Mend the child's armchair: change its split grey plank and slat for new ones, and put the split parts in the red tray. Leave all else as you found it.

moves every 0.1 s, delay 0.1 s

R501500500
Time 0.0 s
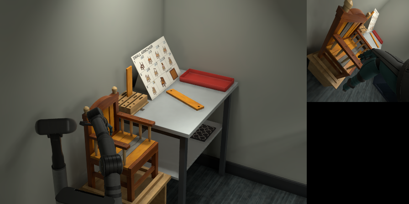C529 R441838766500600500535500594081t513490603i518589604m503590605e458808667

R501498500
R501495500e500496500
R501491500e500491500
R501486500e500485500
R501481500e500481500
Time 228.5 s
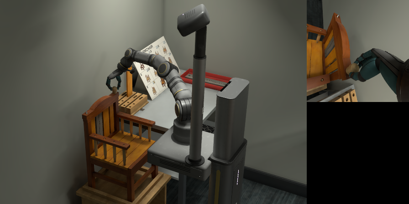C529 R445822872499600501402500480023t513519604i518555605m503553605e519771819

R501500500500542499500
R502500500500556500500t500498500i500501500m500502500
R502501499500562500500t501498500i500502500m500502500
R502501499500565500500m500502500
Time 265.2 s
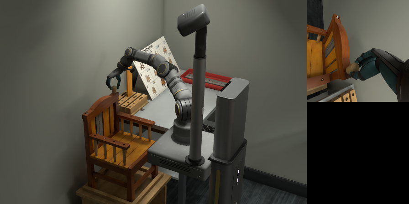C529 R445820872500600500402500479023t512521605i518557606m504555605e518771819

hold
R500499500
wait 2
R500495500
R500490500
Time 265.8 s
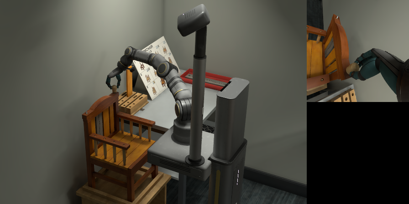C529 R445820872500600500402500479023t512521605i518557606m504555605e518771819

R500483499500502500500
R501480498500504500500
R504480492500511500500
R510486484500517500500
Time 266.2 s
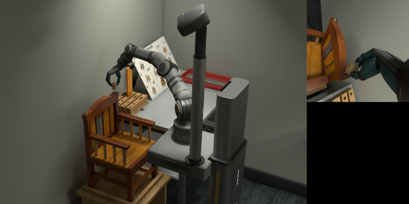C529 R445814872500600501402500482022t512521605i518557606m504555605e518769818

R518500470
R525515458500505500500
R526531454500497500500
R524541456499494500500
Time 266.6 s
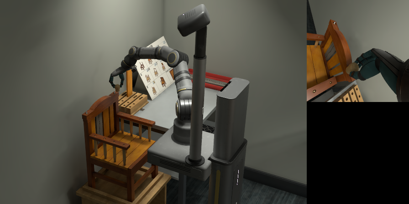C529 R452815861500600501400500496022t512521605i518557606m504555605e530753812

R521548461499495500500
R520551465t503515496
R519554468499501500500
R517556470499503500500
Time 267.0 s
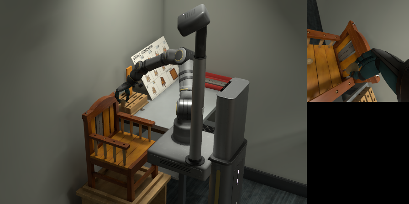C529 R460832848500600501400500491022t513521605i518557606m504555605e539748809

R516557473500506500500
R515558475500507500500
R514558476500508499500
R513559477500508499500
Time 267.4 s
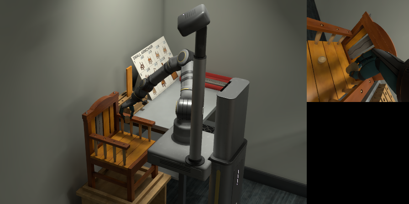C529 R465852838499600501400499498022t513522605i518558606m504555605e543752813

R511559480500507500500
R509557484500506500500
R506550490
R503541496
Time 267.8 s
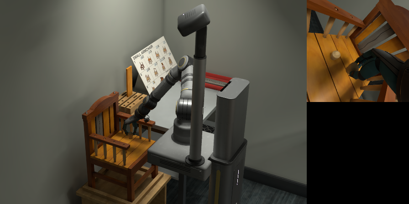C529 R469873831500600500400500507022t513522605i518558606m504555605e544764820

R501530499
R500521500
R500511500
hold
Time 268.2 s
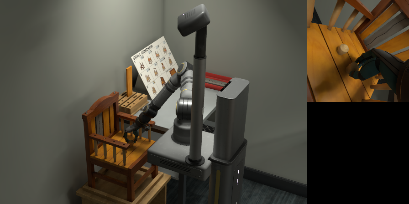C529 R470884831500600500400500507022t513522605i518558606m504555605e543774824

hold
hold
Rt501507499i500495499m500499500
R500499500t500499500i500499500m500499500
R500498500i500501500m500501500
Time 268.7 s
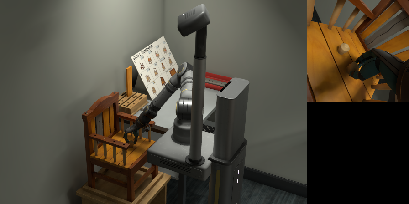C529 R470884831500600500400500507022t513521605i518558606m504555605e543775824

R500496500t500499500i500502500m500502500
R499486500t500499500i500502500m500503500
R499474501500501500500t500498500i500503500m500503500
R496459502500502500500t500493500i500507500m500509500
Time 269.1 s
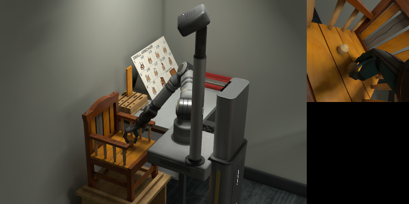C529 R470883831500600500400500507027t513519605i518560606m503556605e544774824

R492449502500504500500t500490499i500510499m500512500
R487439504500507500500i500507499
R483434505500509500500
R480432506500511500500
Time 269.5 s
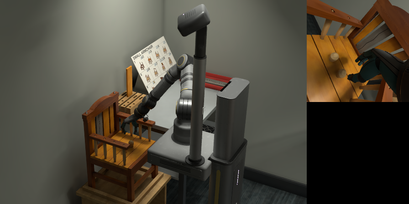C529 R468866831500600501401500512045t513511605i518568605m503567605e542759818

R477432507500511500500
R475433508500512500500
R472434509500512500500t499500500
R467437510500512500500
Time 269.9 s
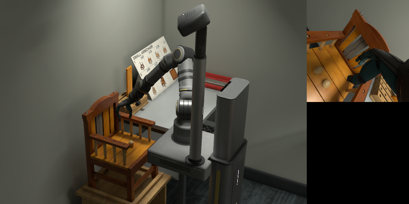C529 R460842834500600501403500525048t513509604i518569605m503569605e536741802

R462439512500511500500
R455446514500510500500
R450455515500510500500
R448475515500509500500
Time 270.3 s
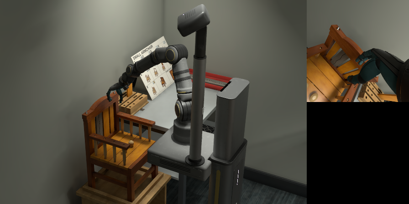C529 R447820838500600501408500538048t512509604i518569605m503569605e526735788

R452493514500508500500
R467513510500506500500
R483524505500504501500
R495530502
